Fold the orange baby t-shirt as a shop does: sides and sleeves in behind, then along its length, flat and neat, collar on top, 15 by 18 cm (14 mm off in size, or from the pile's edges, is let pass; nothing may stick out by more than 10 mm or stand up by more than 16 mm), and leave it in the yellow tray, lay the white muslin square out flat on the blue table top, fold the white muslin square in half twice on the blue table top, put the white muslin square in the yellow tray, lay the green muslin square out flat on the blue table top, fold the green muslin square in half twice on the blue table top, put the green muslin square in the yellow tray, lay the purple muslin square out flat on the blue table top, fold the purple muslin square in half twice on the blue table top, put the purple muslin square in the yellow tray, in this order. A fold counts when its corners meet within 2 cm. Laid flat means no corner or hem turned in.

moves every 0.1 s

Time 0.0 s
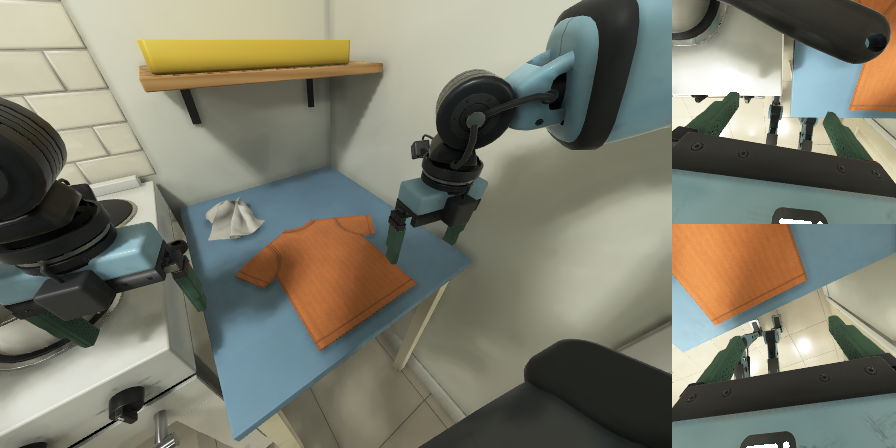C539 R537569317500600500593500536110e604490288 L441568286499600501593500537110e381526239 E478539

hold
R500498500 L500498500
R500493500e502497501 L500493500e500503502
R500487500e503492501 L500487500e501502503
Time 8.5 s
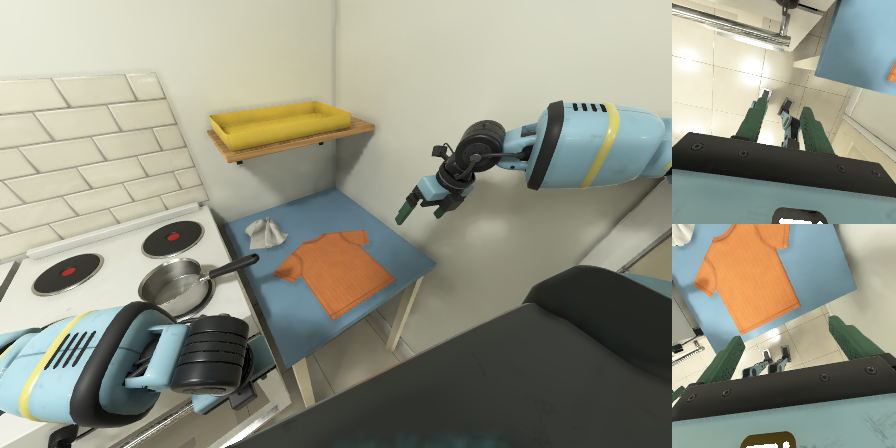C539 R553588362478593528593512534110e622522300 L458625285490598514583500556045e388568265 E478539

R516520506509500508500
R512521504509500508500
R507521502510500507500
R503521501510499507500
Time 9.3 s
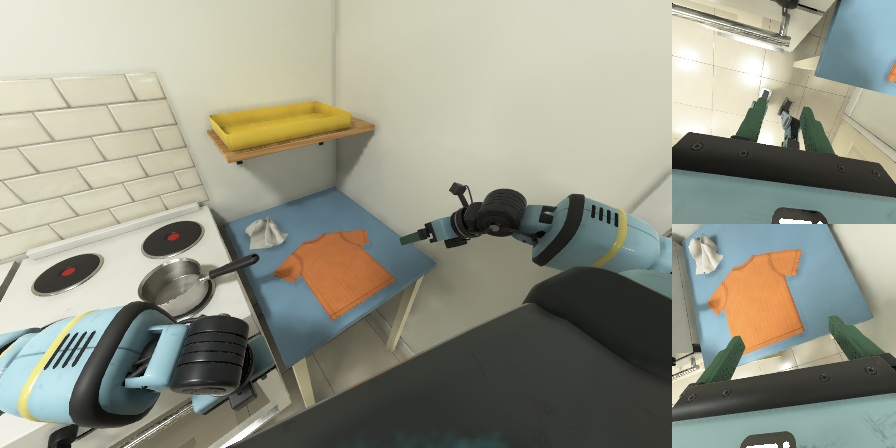C539 R556606364459575552588518544110e635562284 L458625285490598514583500556045e388568265 E478539

R492522496512496501500e495547481
R489518496512496501500e493542482
R489518495511497500500e491540482
R487512496511497500500e489536484
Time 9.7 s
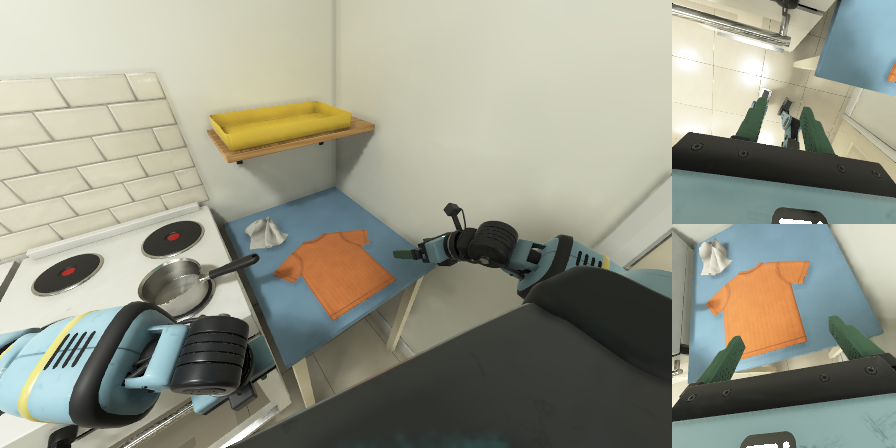C539 R552613362455566561586512550110e632580276 L458625285490598514583500556045e388568265 E478539

R486510495510497500500e488533484
R486508495509498501500e488529485
R487505495508498501500e489525486
R488505495507499500500e489522488
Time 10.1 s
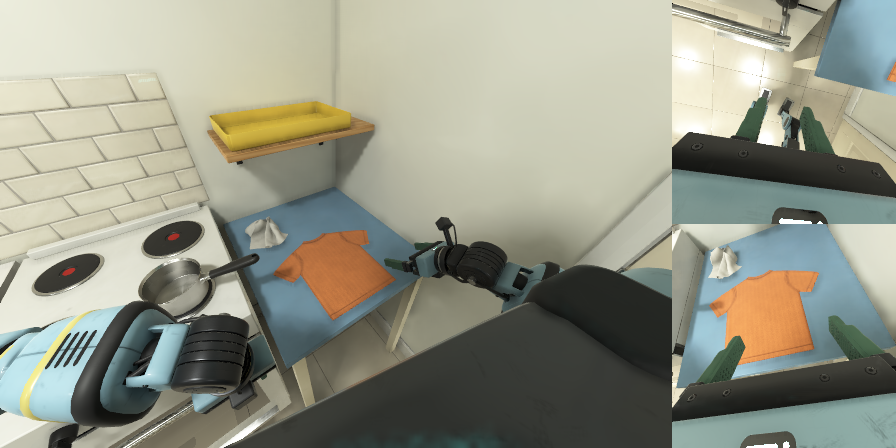C539 R545616360452556568583504555110e627593270 L458625286490598514583500556045e388568265 E478539

R490502497507499500500e490518490
R491501497505499500500e492514492
R493502497503499500500e493511494
R495500499503500500500e495508496
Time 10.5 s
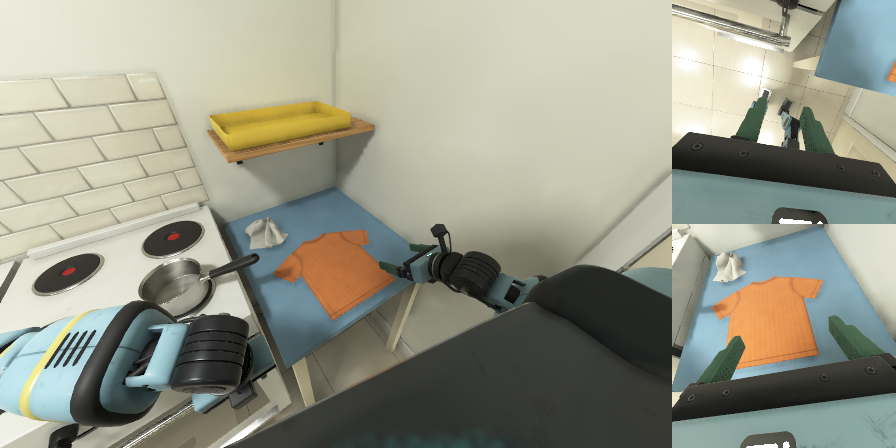C539 R542617359452551571583500556110e623599266 L458625286490598515583500556045e388568265 E478539

Re499503498
hold
R500499500
hold
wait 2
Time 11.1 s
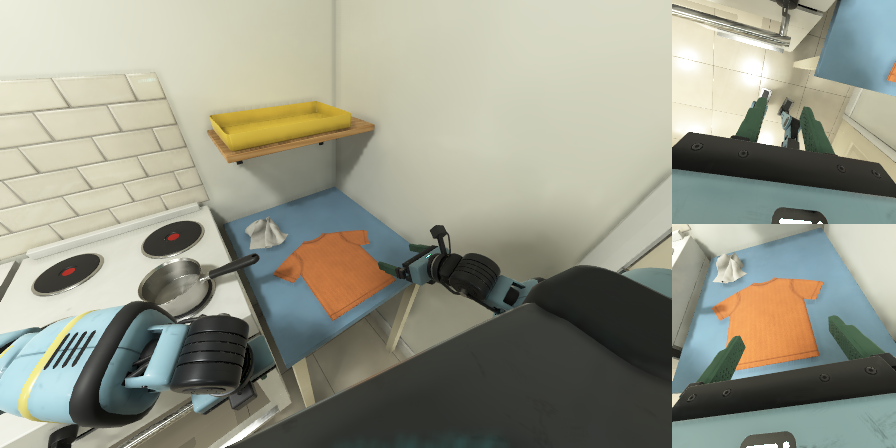C539 R542617359452550572583500556110e623600266 L458625285490598515583500556045e388568265 E478539

R499500500499500502500
R496499499499500504500
R492497498498500506500
R488495498496500509500
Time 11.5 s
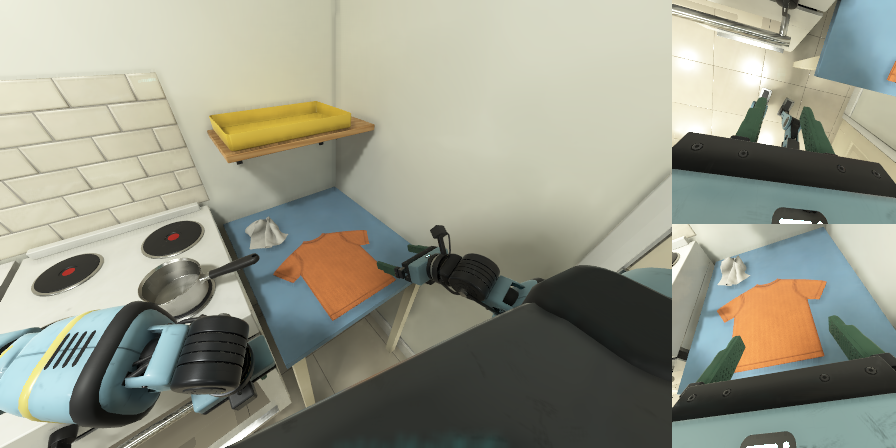C539 R540616358449549571583505556110e622601266 L458625285490598515583500556045e388568265 E478539

R484494498495500513500e498501504
R481493497494499516500
R479490496492499518500
R476488495490500520500e495504507
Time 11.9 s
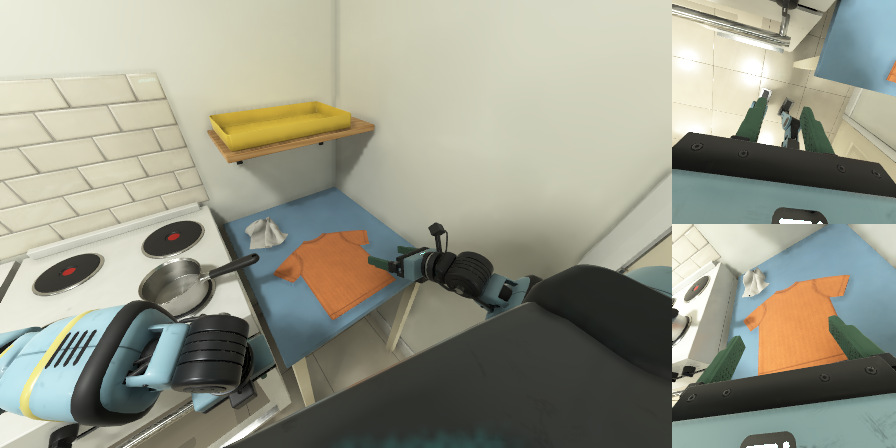C539 R532613357438543566579529555110e621602268 L458625286490598515583500556045e388568265 E478539

R474484495489500523500e495504507
R472481494488499526500e494504507
R471477494485499529500e493505508
R472474494483499530500e492505510
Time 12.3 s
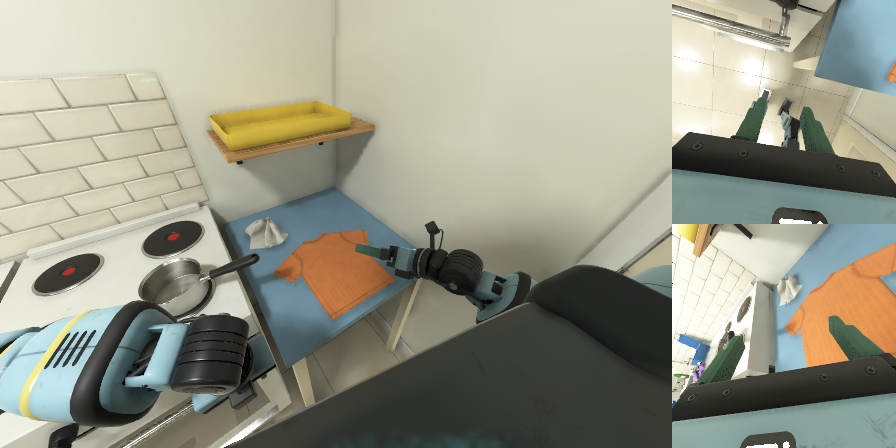C539 R520605355424529558560565546110e618604271 L458625286490598515583500556045e388568265 E478539

R473471494481498532500e492505510
R473466495480497534500e491504511
R475463496477497535500e490504513
R478462498475496536500e490504514
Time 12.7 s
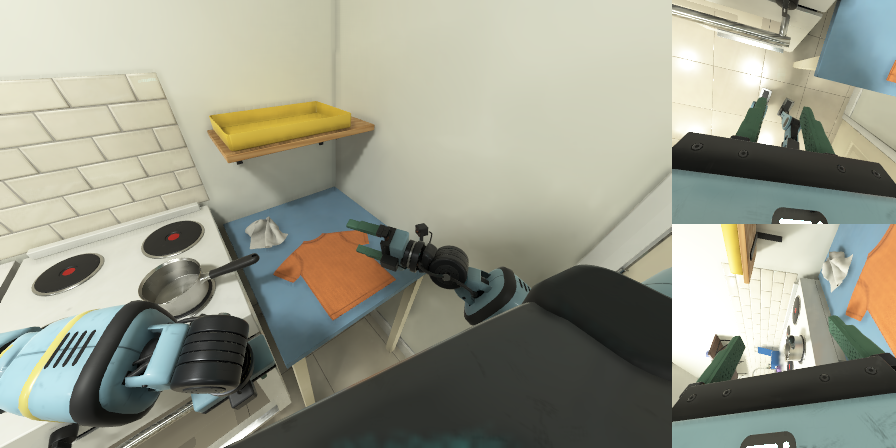C539 R511593353414508551524594526110e613607276 L458625286490598515583500556045e388568265 E478539

R481462500473495537500e489504514
R485458502471494538500e488503515
R488458504469493538500e488502516
R491462507467492538500e487503516
